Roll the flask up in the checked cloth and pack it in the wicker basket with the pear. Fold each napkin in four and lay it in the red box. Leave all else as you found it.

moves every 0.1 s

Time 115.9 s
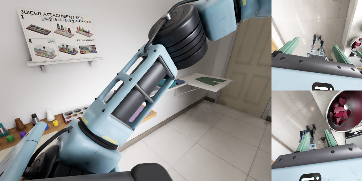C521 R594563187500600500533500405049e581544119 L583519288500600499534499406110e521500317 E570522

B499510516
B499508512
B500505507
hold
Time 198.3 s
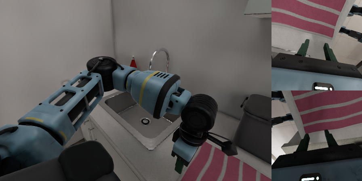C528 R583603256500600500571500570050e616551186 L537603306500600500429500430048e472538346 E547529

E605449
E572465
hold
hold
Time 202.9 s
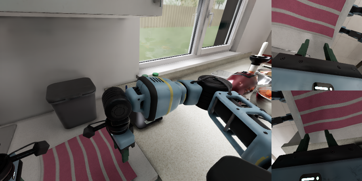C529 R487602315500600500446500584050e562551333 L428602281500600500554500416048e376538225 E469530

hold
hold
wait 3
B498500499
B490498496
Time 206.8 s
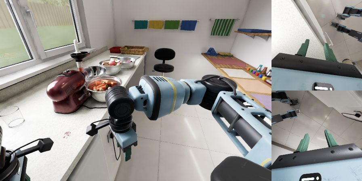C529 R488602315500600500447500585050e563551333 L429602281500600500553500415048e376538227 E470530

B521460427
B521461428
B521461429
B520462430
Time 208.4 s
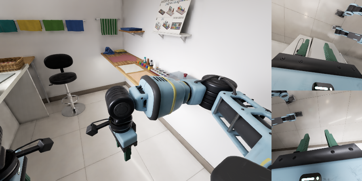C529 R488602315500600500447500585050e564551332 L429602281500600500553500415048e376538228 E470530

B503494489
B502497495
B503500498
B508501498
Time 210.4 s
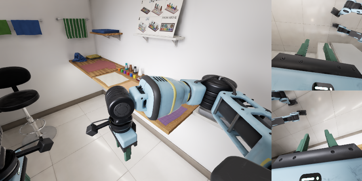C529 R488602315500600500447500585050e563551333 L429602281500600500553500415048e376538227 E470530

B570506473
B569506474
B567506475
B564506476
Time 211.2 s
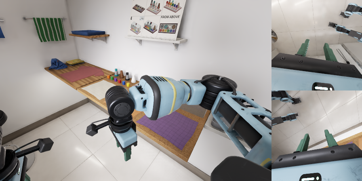C529 R488602315500600500447500585050e563551332 L429602281500600500553500415048e376538226 E470530

B544504484
B538504486
B532503488
B526503490
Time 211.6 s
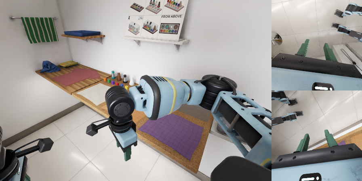C529 R488602315500600500447500585050e563551332 L429603281500600500553500415048e376538226 E470530

B520502492
B513501495
B506501498
hold
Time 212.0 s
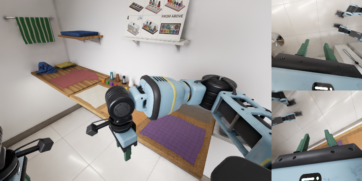C529 R488602315500600500447500585050e563551332 L429602281500600500553500415048e376538226 E470530

hold
hold
hold
R500500502
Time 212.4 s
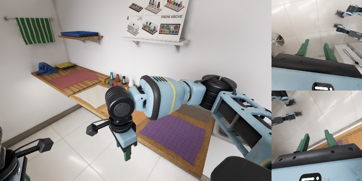C529 R488602315500600500447500585050e563551333 L429602281500600500553500415048e376538227 E470530

R503500505500502500500
R507500510500505500500
R513502520500509500500
R517503528500512500500
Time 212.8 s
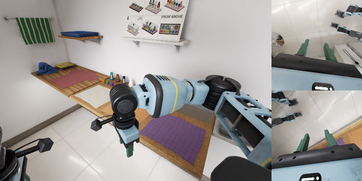C529 R490602319500600500452500588050e567551332 L429602282500600500553500415048e376538227 E470530

R519504532500514500500
R519506532500515500500
R519508531500515500500
R519509530500514499500
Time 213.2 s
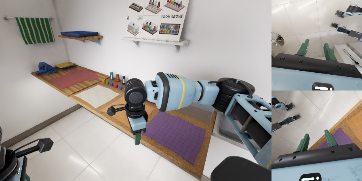C529 R498605333499600500472500596050e576553331 L429602281500600500553500415048e376538227 E470530

R518510529500514499500e513500497
R517511528501514500500
R517511527501514500500
R516512525500514500500
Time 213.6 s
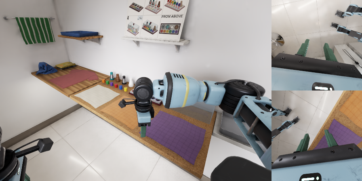C529 R506609345500600500493500600050e582554329 L429602281500600500553500415048e376538226 E470530

R515513524500514500500
R515514524500514500500
R516519525500515500500
R516524525501516500500
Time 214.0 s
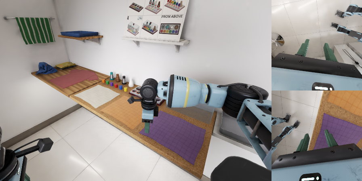C529 R513615356500600499515501599050e585557328 L429602281500600500553500415048e376538226 E470530

R515528524501517500500
R514530523500516500500
R511530518500513500500e497508500
R508528513501509500500
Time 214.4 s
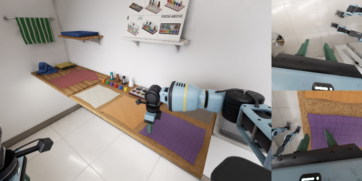C529 R520630367500600499541501591050e585562327 L429602281500600500553500415048e376538226 E470530

R504523507501505500500
R501519502
R500513500
R500510500
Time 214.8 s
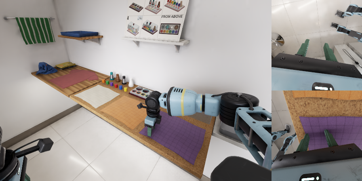C529 R521638369500600500545500589050e584565327 L429602281500600500553500415048e376538226 E470530

R500506500
R500503500
hold
R500502500500500500494
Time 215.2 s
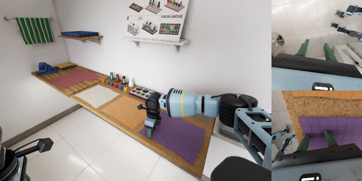C529 R521639369500600500545500589050e584566327 L429602281500600500553500415048e376538227 E470530

hold
R500502501500500500490
R501502502
R501502502500500500495
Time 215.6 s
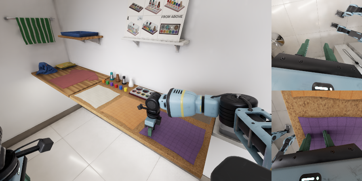C529 R522639370500600500545500589035e584566328 L429602282500600500553500415048e376538227 E470530

R501502502
R501502502500500499496
R501502503
R501502503500500500494
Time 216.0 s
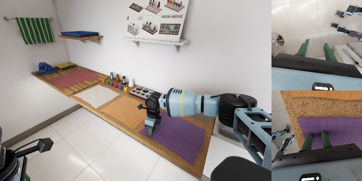C529 R522639370500600500545500589026e583566328 L429602281500600500553500415048e376538227 E470530

R502502503
R501502502500500500495
R502502503
hold
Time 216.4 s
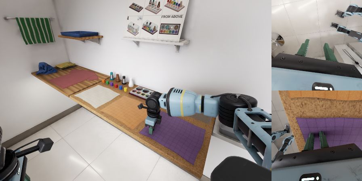C529 R522639371500600500545500589019e583566328 L429602281500600500553500415048e376538227 E470530

hold
R501498501500500500504 L500500500500498500503
R500491501500500500514 L501499500501496500500
R498480500 L501497500501493499500
R497472497500500500508 L501497499502490498500
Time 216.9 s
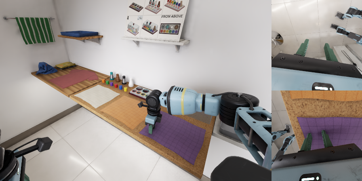C529 R522635371500600500545500589033e584564327 L429602281500600501558500419051e375538226 E470530

R497470495 L501497498502489499500
R496472494e503486501 L501497498502488499500
R493474492501501500500 L501496499502488499503
R491476489501503501505 L501497499502488498500
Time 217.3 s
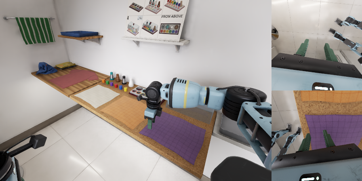C529 R521624368500600500545500589041e586559328 L430600281502600504570501429052e374537224 E470530

R489476486502504502500 L502496499502488498500
R488477483502505503500 L502497498502488499500
R486477480503506504500 L501496498502488499500e499494495
R483479477504508504505 L501496499502488498500
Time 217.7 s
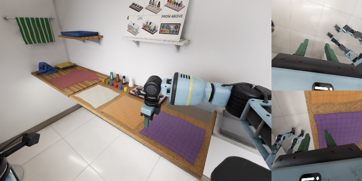C529 R515612361495600505552498585046e588555327 L430599280503600508584502445054e374536222 E470530

R480479474505509505500 L501497499502488498503
R479481471505510506503 L501498498502488499500
R477481469505512506500 L501496498502488499500
R475482466506513507500 L501496499502487499500
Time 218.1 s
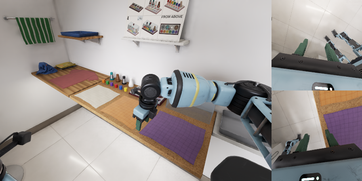C529 R505604348489598514565497576054e587554327 L431597279503599511592502462057e373535220 E470530

R473483463507513508500e487493505 L501497499502487499500
R472485462507514508505e480492507 L501497499503488498500
R471487460507515509500e472495508 L501496498503489498500
R472488462507515509500e465496507 L500496499502490499503
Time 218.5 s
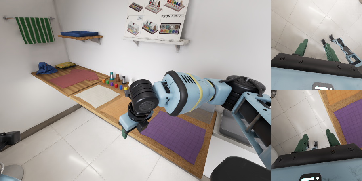C529 R493596331481594528580498560059e579550330 L431595279503599516598500480057e372535218 E470530

R479492471506512506500 L501498499501492499500
R487496481503508504500 L501499500500495499500
R494500491501504502500 L500500500500498500500
R498500498
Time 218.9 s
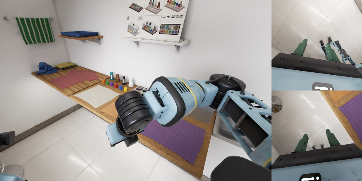C529 R486594322480591537587500549059e568550332 L431595279502599517599500488060e372534218 E470530

hold
hold
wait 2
E509494
E533479
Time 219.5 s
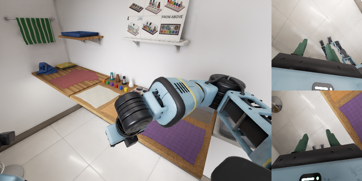C529 R487595322480591537588500548059e569550332 L432595279502598517599500487060e372534219 E470530

E565458
E590440
E598434
E585443
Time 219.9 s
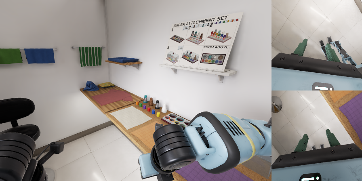C519 R513599321490591541597500523059e594555309 L448599294507599516592500461060e375539252 E486519

E555464
hold
hold
hold
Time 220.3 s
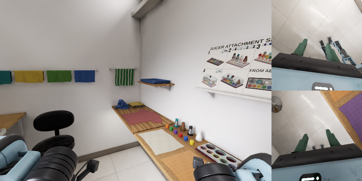C509 R535603315501591542600500499059e612559283 L466603304510599514580500440060e385543281 E500510

hold
hold
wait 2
B504500502
B512501507
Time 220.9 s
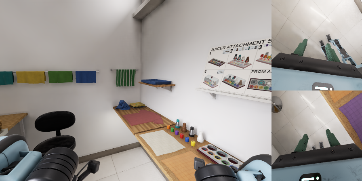C509 R536603315501591542600500499059e612559283 L467603305510598514580500440060e386543282 E500510

B522503512
B531504516
L499502503 B539505520
B546506524
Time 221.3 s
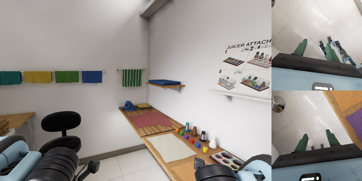C509 R536603315501591542600500499059e613559280 L467603305510598514580500440060e386543281 E500510

B553507527
B558507530
B562508533
B565509534
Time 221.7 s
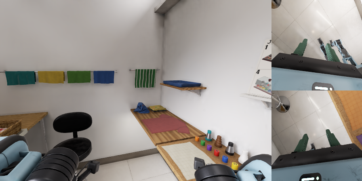C509 R536603315501591542600500499059e613559278 L466604304510598514580500440060e386543280 E500510

B567509535
B567509536
B567509535
B565509534
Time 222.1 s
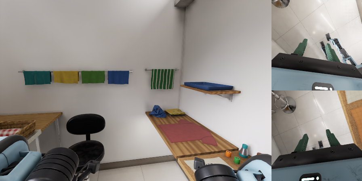C509 R536603315501591542600500499059e613559278 L467604304510599514580500440060e387543279 E500510

B563509533
B559508531
B554507528
B547506525
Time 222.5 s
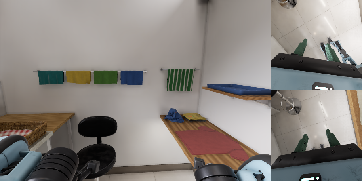C510 R536603315501591542600500499059e613559278 L467604304510599514580500440060e386543280 E500510

B541505522
B533504518
B525503513
B516502508
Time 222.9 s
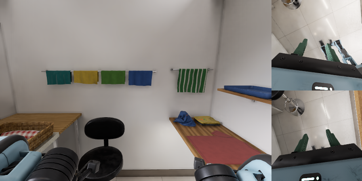C510 R536603315501591542600500499059e612559281 L467604304510599514580500440060e386543280 E500510

B507501504
B503500501
B507500500
B515500500
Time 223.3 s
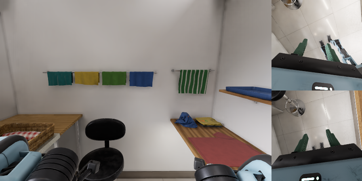C509 R536603316501591542600500499059e612559283 L467603305510598514580500440060e385543282 E500510

B523500500
B530500500
B536500500
B541500500
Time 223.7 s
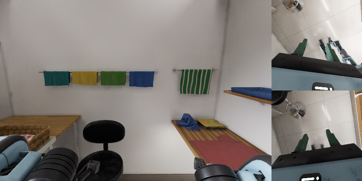C509 R536603315501591542600500499059e612559281 L467603305510598514580500440060e385543280 E500510

B546500500
B551500500
B556500500
B559500500
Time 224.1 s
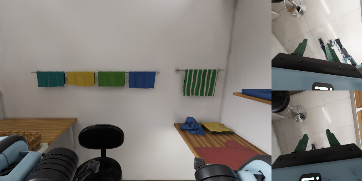C509 R536603315501591542600500499059e612559283 L467604305510598514580500440060e385543282 E500510

B563500499
B566500499
B569500500
B570500500
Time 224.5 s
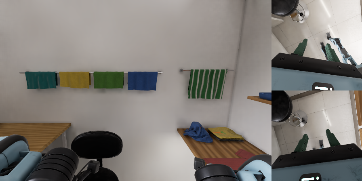C509 R536603315501591542600500499059e612559279 L467604305510598514580500440060e385543278 E500510

B571500500
B571500500
B571500500
B570500500
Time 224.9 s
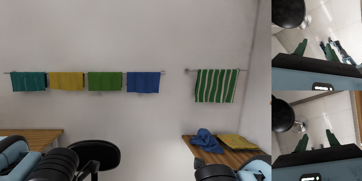C509 R536603315501591542600500499059e612559279 L467604304510599514580500440060e385543278 E500510

B568500500
B566500500
B563500500
B559500500
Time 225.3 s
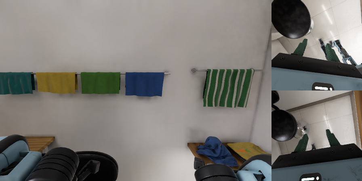C509 R536603315501591542600500499059e612559279 L467604304510599514580500440060e385543278 E500510

B555500500
B550500500
B546500500
B540500500
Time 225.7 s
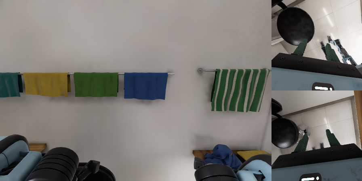C509 R536603315501591542600500499059e612559280 L467604304510599514580500440060e385543279 E500510

B534500500
B528500500
B522500500
B515500500
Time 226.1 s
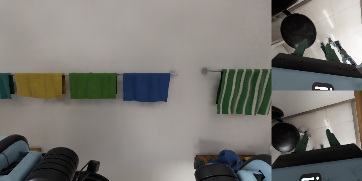C509 R536603315501591542600500499059e612559282 L467604304510599514580500440060e385543281 E500510

B508500500
hold
hold
hold
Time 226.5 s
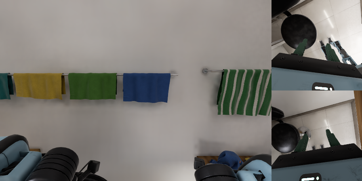C509 R536603315501591542600500499059e612559283 L467604305510598514580500440060e385543282 E500510

hold
hold
R500496504502500500500
R500490509505500500494
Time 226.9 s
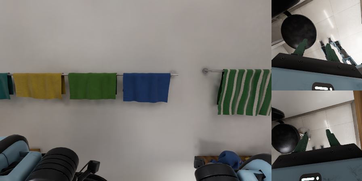C509 R536602316501590543600500499059e612558283 L467604304510599514580500440060e385543282 E500510

R499482517509500500500
R499476524512500500488
R500472528514499500500
R499471529515499500495
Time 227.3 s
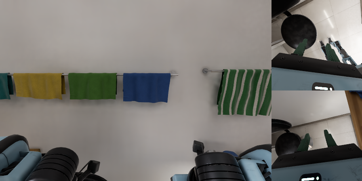C509 R536591327500580560600500500042e611555283 L467604304510599514580500440060e385543282 E500510

R499472529514500500500
R499472530514500500494e497490501
R499473530513500500500e497490501
R500474530513499500494e499494500
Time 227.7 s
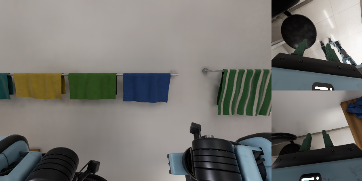C509 R535580339501568573600500499036e610551284 L467604304510599514580500440060e385543282 E500510

R500475530513499500500e498496501
R500475531512500500495e497496502
R499476531512500500500e495497503
R499476531512500500494e495497503
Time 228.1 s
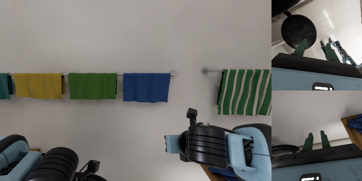C509 R535568354500551586600500500020e609550284 L467603305510598514580500440060e385543282 E500510

R500479531511500500500e496499503
R500479531510500500497e494499504
R500479533510500500500e494499504
R499478534511500501496e492500505
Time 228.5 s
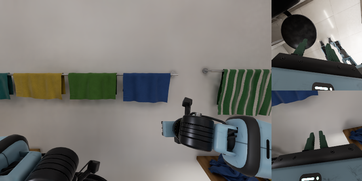C509 R535558368500537593600500500012e605549286 L467603304510599514580500440060e385543282 E500510

R499478536511500501500e490500506
R499478538511500500497e488500507
R500479538511500500500e486500508
R500479537510499500500
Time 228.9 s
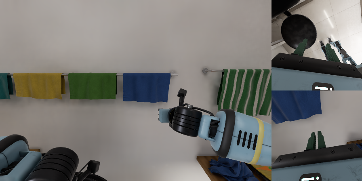C509 R535548385500522598600500500008e600548289 L467603304510599514580500440060e385543282 E500510

R500481537509499500500
R499483535508500500491
R499487532507500500500
R499490530505500500500e480497507
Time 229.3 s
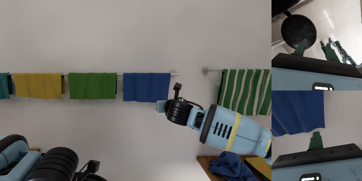C509 R535542400500511599600500500000e592549293 L467603304510599514580500440060e385543282 E500510

R500495526503500500500
R500497521
R500501519
R500499518
